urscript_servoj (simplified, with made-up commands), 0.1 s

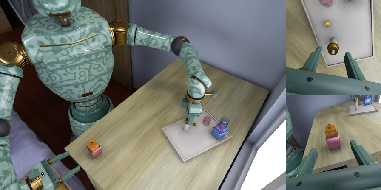R joints 57 31 -40 60 -93 116 -133, 532 -152 830, -30 93 -21, 95 30 0, 76. L joints 93 55 -77 82 -135 115 50, 576 378 873, 0 1 -100, 88 -47 0, 52. Torso joints 221. Base. Camera 951 -37 1542, -63 30 -71, 43 90 0
right: servoj([0.9945, 0.5462, -0.7036, 1.0452, -1.6317, 2.0161, -2.3238])
right: rq_move(79)
left: servoj([1.6192, 0.9527, -1.3409, 1.4323, -2.3573, 2.0043, 0.8811])
left: rq_move(135)
set_torso([0.221])
set_base([0.000, 0.000, 0.0000])

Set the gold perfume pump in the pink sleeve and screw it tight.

left: servoj([1.5804, 0.9522, -1.3321, 1.4303, -2.3546, 1.9638, 0.8996])
set_base([0.000, 0.000, -0.0001])
